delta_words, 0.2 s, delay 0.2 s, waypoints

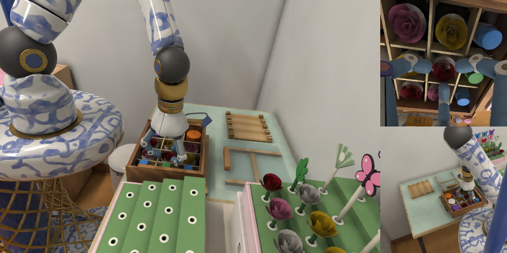R -26 406 461, 0 100 0, -45 0 -89, 37, tips 0 -27 132, 23 13 133, -23 14 133. Base. Camera 1247, 4 55 83, 100 -8 0

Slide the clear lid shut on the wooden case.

R up 11 near 1 close 1t500500500i499499500m500500500 B500500500
